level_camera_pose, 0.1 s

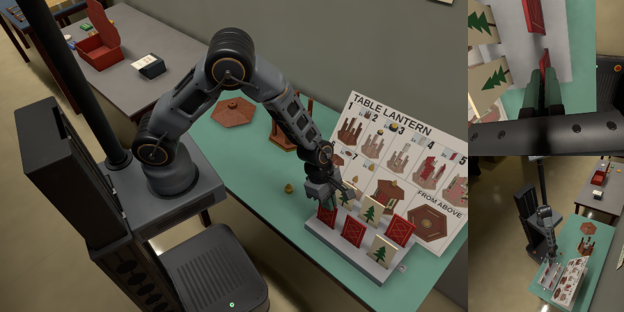R 183 836 538, 23 94 -26, -73 -1 -68, 3. Base. Camera 1754, -8 74 66, 99 11 0
R546709384523594474427499432003 B500500500

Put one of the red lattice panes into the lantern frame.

R546707384523594474427499432000
